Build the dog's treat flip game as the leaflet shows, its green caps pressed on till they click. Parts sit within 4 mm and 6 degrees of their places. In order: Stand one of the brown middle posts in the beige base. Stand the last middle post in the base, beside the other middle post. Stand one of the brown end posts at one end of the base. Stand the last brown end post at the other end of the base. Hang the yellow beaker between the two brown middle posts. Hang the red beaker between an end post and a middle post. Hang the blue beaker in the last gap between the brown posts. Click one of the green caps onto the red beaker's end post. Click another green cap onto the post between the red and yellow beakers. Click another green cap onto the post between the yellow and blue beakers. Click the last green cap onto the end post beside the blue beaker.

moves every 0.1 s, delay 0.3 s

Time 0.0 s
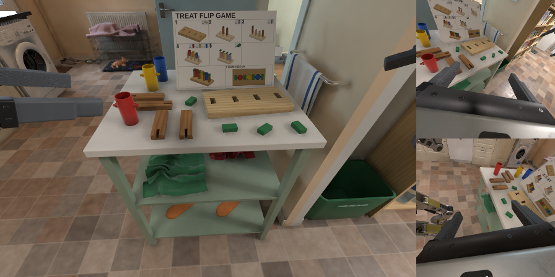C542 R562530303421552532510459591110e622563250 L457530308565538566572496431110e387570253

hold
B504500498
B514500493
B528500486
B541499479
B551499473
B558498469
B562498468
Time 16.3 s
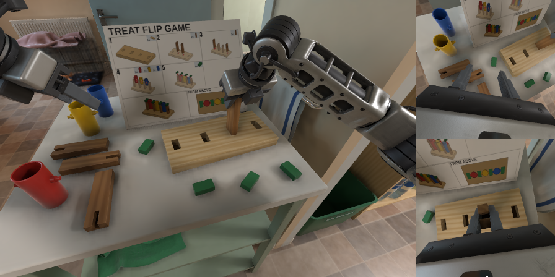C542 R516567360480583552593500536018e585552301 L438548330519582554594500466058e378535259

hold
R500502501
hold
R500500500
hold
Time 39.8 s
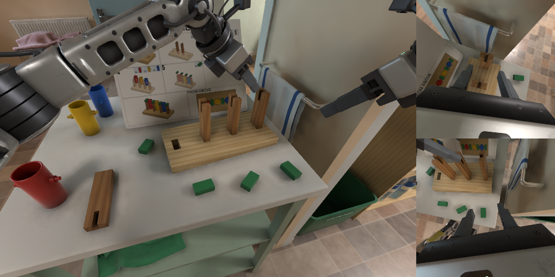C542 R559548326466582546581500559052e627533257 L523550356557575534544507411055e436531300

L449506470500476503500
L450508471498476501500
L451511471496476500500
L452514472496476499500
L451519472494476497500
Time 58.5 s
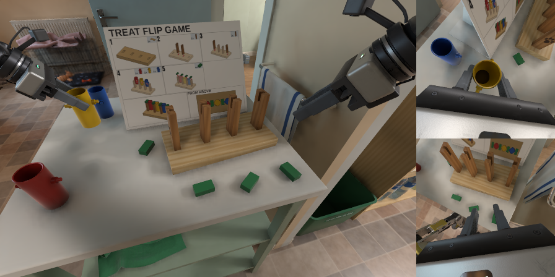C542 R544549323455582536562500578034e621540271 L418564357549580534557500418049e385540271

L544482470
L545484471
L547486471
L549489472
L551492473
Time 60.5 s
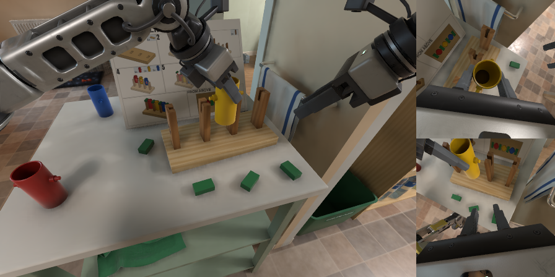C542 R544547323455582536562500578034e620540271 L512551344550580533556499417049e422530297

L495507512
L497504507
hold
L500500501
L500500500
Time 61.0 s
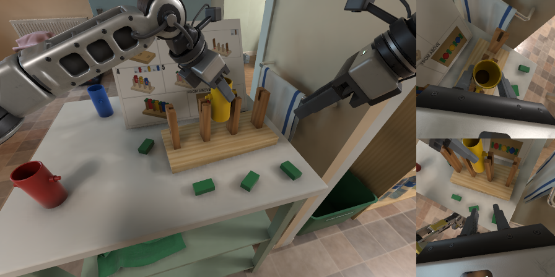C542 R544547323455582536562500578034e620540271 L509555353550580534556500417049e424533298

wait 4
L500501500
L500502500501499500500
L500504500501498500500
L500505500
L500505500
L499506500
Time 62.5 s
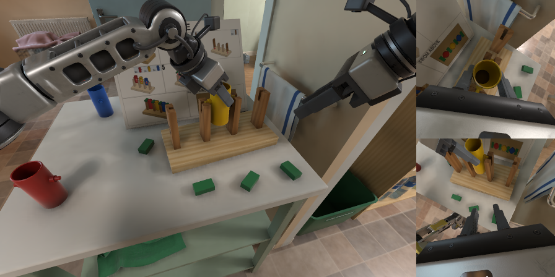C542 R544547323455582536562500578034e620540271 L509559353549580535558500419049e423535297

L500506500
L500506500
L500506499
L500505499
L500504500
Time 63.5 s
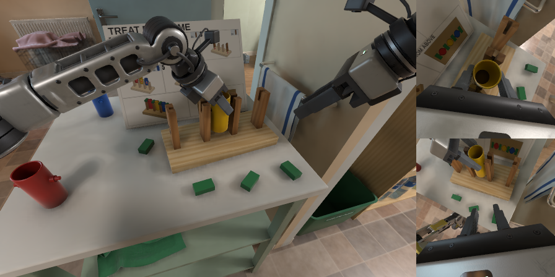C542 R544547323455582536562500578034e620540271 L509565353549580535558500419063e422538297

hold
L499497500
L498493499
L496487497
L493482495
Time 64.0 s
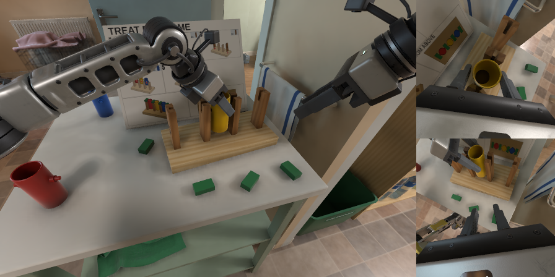C542 R544547323455582536562500578034e620540271 L509565353549580535558500419062e422538297

L490479493
L487478492500501501500
L478480489501502502500
L469484485502503502503
L459488481502503502500
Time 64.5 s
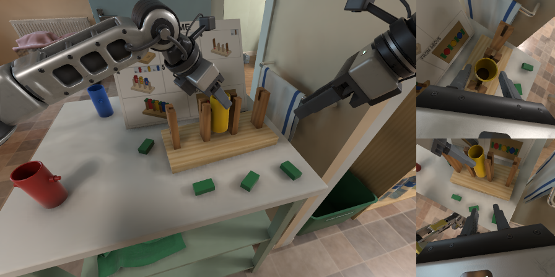C542 R544547323455582536562500578034e620540271 L506557351549580535558500419062e420535296

L452491478502504503500
L450495476501504503500
L449497476501504502503
L450499476501504502500
L451501476500503502500
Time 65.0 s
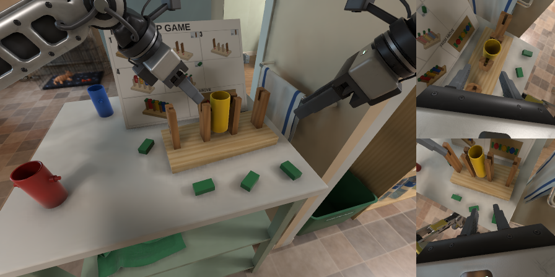C542 R544547323455582536562500578034e620540271 L488549342548580536554506416065e404532289

L452503476499503502500
L452504476
L452505476499502501500
L452507476498502501504
L451510475497502501500
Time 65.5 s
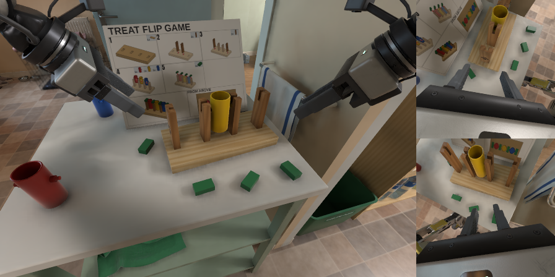C542 R544547323455582536562500578034e620540271 L461549329547581534548509413068e384534270

L451512474497502501500
L452515474497502501500
L454517475497501501500
L458519477496501500500
L464519479496501500500
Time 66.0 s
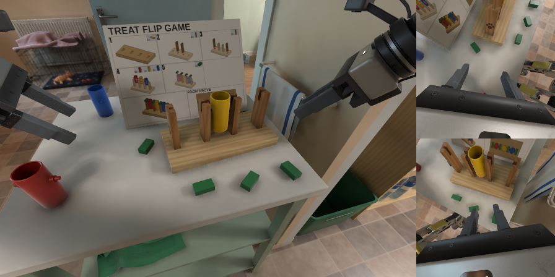C542 R544547323455582536562500578034e620540271 L435553316547583530545507411072e372534243

L474515485496500500500
L484510491
L493505496499500500500
L498502498
hold
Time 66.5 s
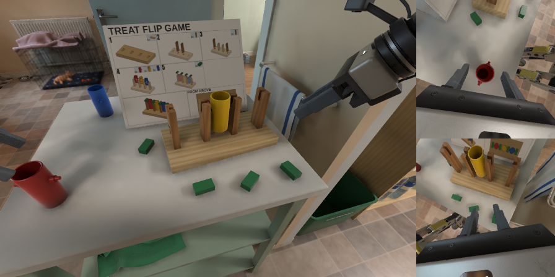C542 R544547324455582536562500578034e620540271 L414562304548585524544501410072e370530222

hold
hold
hold
L501506501
L503512502
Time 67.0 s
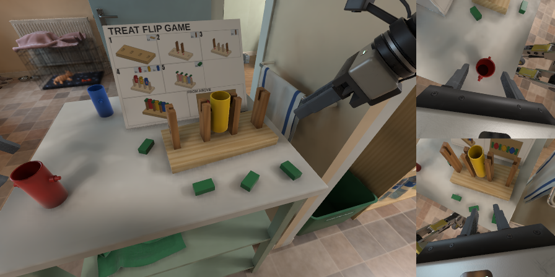C542 R544547323455582536562500578034e620540271 L412563303548585523544500410072e370529221

L506519503
L507523503
L507523503
L505519503
L504514502
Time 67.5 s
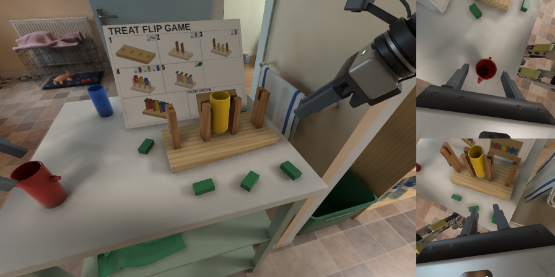C542 R544547323455582536562500578034e620540271 L414568303548585523544500410072e370529221

L503509501
hold
hold
L500500500
L500500500500500500466
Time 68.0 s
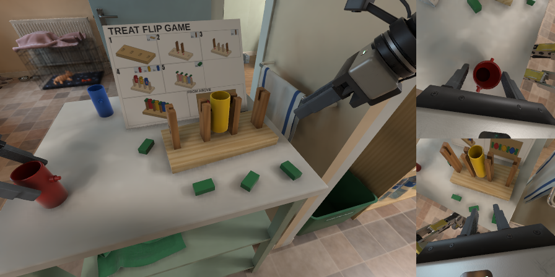C542 R544547323455582536562500578034e620540271 L417577305548585523544500410072e370530223

hold
hold
hold
hold
hold
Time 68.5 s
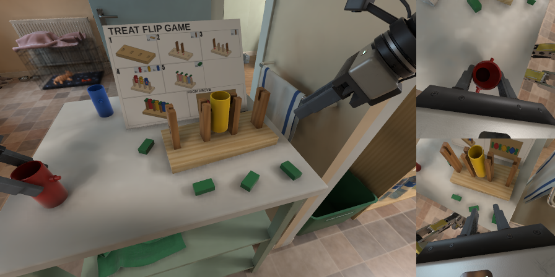C542 R544547323455582536562500578034e620540271 L417577305548585523544500410049e370530223

L500497500
L501493501
L504487503500499499500
L510483506
L521480511499498499500
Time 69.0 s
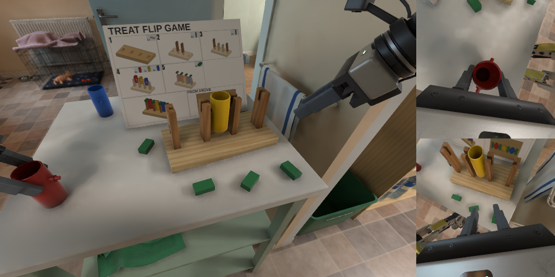C542 R544547323455582536562500578034e620540271 L417577305548585523544500410049e370530223

L533480516499496498500
L543481518500495498500e502508536
L549482517500495498500
L552483515500495498500
L553485513500496498500
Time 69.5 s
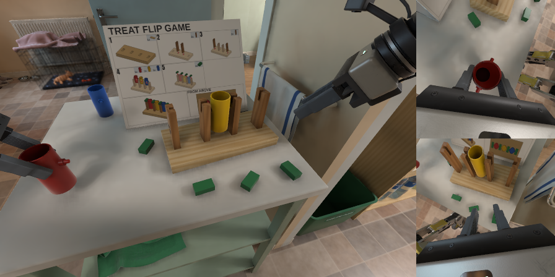C542 R544547323455582536562500578034e620540271 L425568309548584524547498412049e370534231

L554485511500497498500
L554485509500497499500
L554486509500497499500
L554486510500497500500e531491548
L553487513
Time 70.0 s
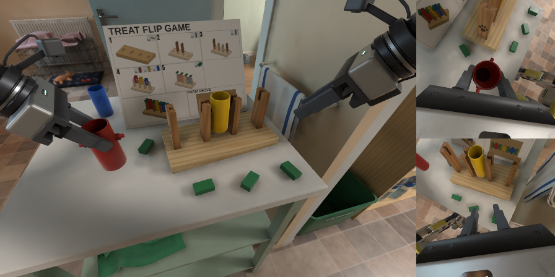C542 R544547323455582536562500578034e620540271 L453560317549583528553497415049e376537256

L551488516500498501500
L544490522500499502500
L535492528501500502500
L521497531501501502500
L508502530501501502500
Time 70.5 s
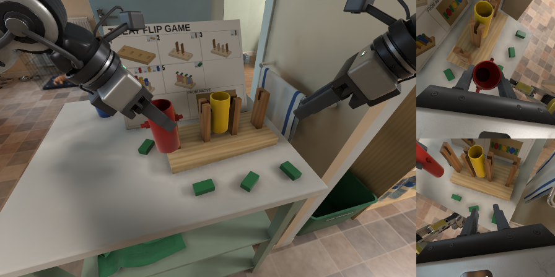C542 R544548323455582536562500578034e620540271 L482553324547583529557497418049e394533281

L499506525
L495508520
L493509517
L494509515
L496507511
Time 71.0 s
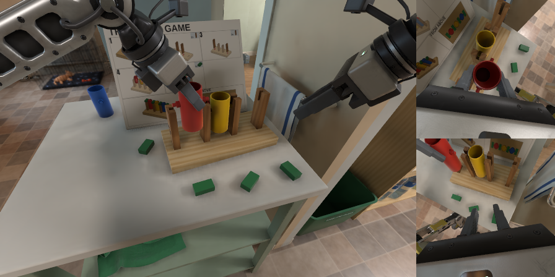C542 R544548323455582536562500578034e620540271 L492552339544585530557500418049e408531291

L497504506
L498501503
hold
hold
hold
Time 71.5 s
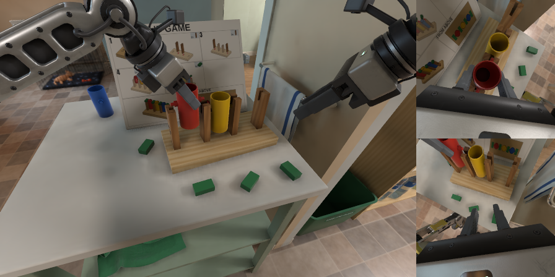C542 R544548323455582536562500578034e621540271 L489556345544585530556500417049e408533291

hold
hold
L501500499
hold
hold
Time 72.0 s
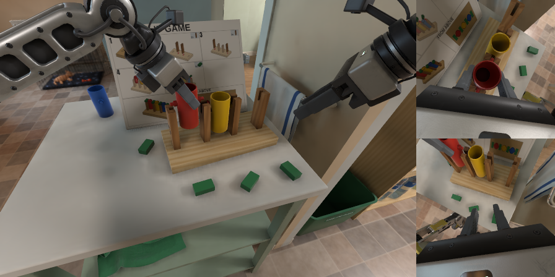C542 R544548323455582536562500578034e621540271 L489556346544585530557500418049e408533291

hold
hold
hold
L499501500
L499502500501501501500
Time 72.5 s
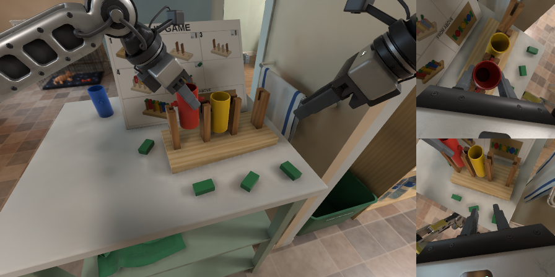C542 R544548323455582536562500578034e621540271 L489556346544585530557500418049e409533291

L499504500
L500505500
L500506500
L500506500
L500506500
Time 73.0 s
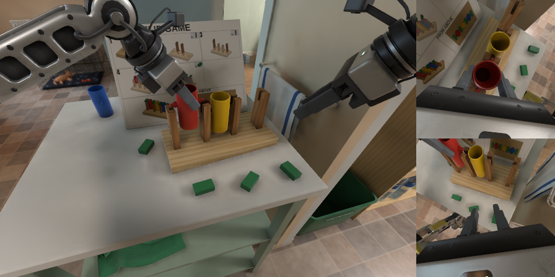C542 R544548323455582536562500578034e620540271 L489557346543585530556501417049e408533291

L500506500
L500506500
L500506500
L500506500
L500506500
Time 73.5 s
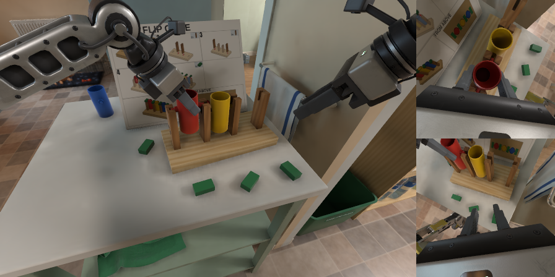C542 R544548323455582536562500578034e620540271 L489560346543585530556501417049e408535291

L500505500
L500505500
L500505500
L500504500500500500513
L500502500
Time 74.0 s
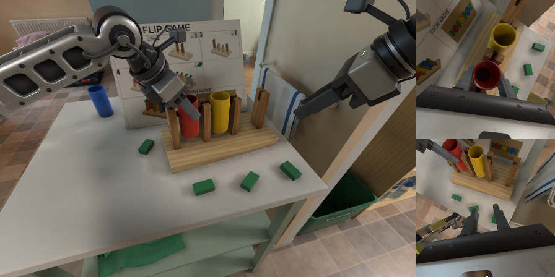C542 R544548323455582536562500578034e621540271 L489564346543585530556501417049e408537291

hold
hold
hold
hold
hold
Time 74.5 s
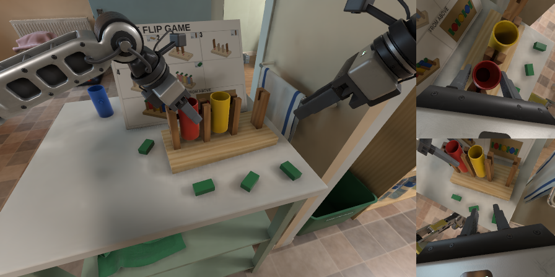C542 R544548323455582536562500578034e621540271 L489565346543585530556501417062e407538291

hold
L499497499
L498493499
L496486497
L494481496
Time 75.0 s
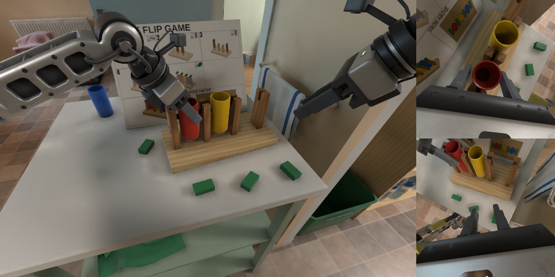C542 R544548323455582536562500578034e621540271 L489565346543585530556501417062e407538291

L491477496500499500500
L486475498499496501500
L477473501499490502500
L466474503499485502503
L455479504499481503500
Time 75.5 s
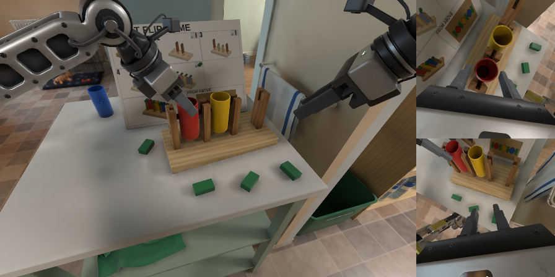C542 R544548323455582536562500578034e621540271 L486557344543585530556501417062e406534290

L447484506499478503500
L444491506500477502500
L443498505501477502504
L442504507501478501500
L443508510502478500500
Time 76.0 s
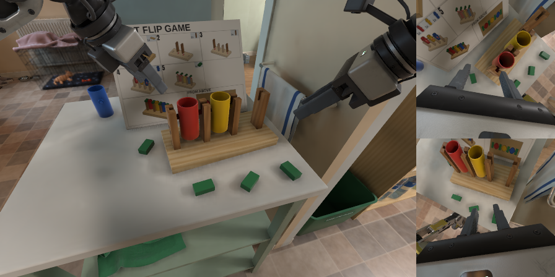C542 R544548323455582536562500578034e621540271 L466545346529587539578503437065e398526284

L445512514502478500500e484503482
L448515518503479500500e487503484
L452518525504479500500
L456520532504479499503
L464521539504479498500
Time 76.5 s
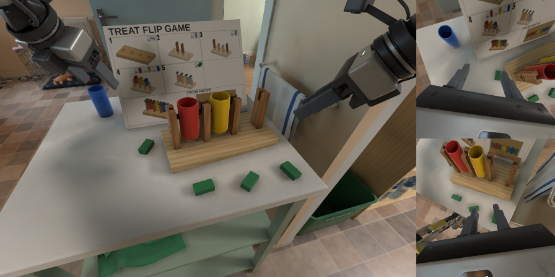C542 R544548324455582536562500578034e621540271 L436548350509586550597504474069e387528273

L472521545505480499500
L481519547505483499500
L488516545504486499500
L494512534503490499500
L499507522502494500500
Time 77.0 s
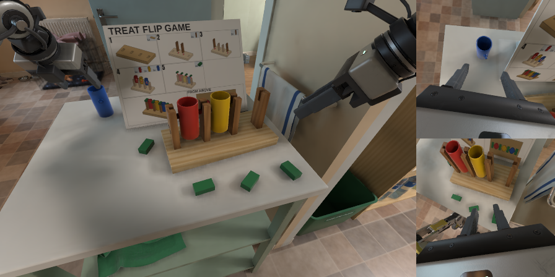C542 R544547323455582536562500578034e620540271 L414558369490582556599503513072e389531275

L500502511502497500500
L501500505
hold
hold
hold
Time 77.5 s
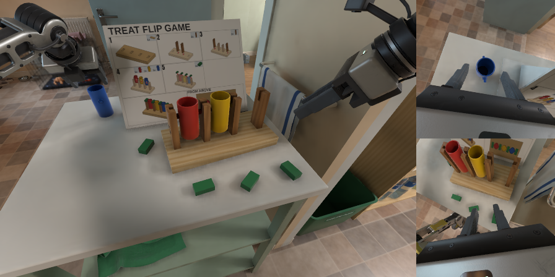C542 R544547323455582536562500578034e620540271 L410563384482580557595500530072e399532285

hold
L500506502
L499512504
L498520507
L498524509
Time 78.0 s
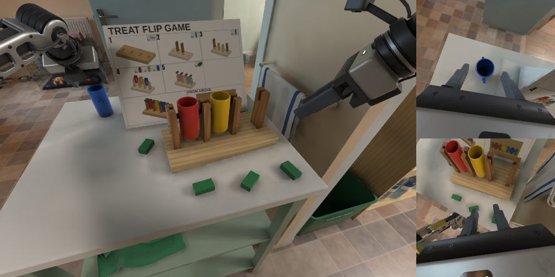C542 R544547323455582536562500578034e620540271 L410563384482580558595500530072e399533285

L498523508
L498518506
L498513505
L499509504
hold
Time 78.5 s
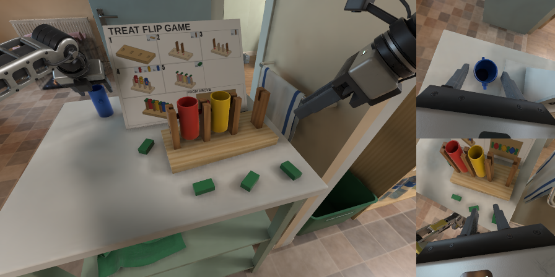C542 R544547323455582536562500578034e620540271 L409573388482580557595500530072e401537287

L500501500
L500500500500500500466
L500500500
hold
hold
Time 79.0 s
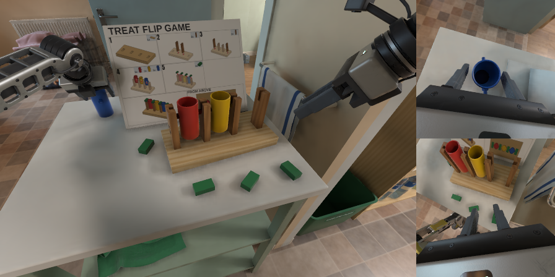C542 R544547323455582536562500578034e620540271 L408577389482580558595500530072e403538288

hold
hold
hold
hold
hold
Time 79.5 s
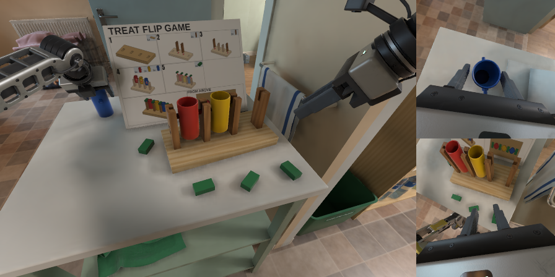C542 R544547323455582536562500578034e620540271 L408577389482580558595500530052e403538288

hold
L500497500
L500492499500501500500
L502485495500503500500
L506479490501506499500
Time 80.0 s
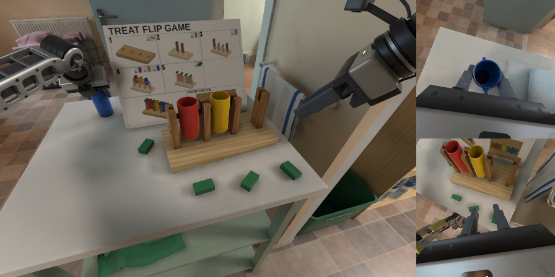C542 R544547323455582536562500578034e620540271 L408577389482580558595500530049e403538288

L513473480502513499500
L519469470503520499500
L526468464503525498500
L532470461503527499500
L536471461504526500500
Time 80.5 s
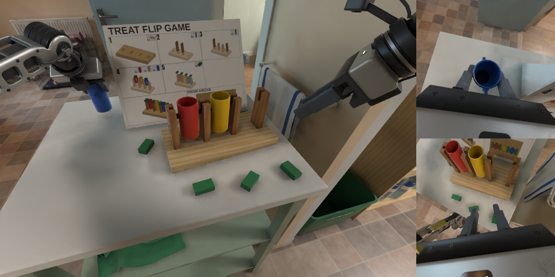C542 R544547323455582536562500578034e620540271 L411569385489579560598499520049e397536283

L538473463504525500500
L540474465503524500500
L542476467503523501500
L545477468503522502500e498491499
L547477470503521502500
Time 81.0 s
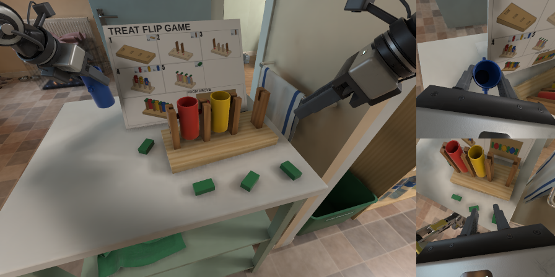C542 R544547324455582536562500578034e620540271 L428552365518574564596499474049e384534270

L549478472503521502500
L551480473503520502500
L553482474503519503500
L554483475503519503500
L555485478502518503500
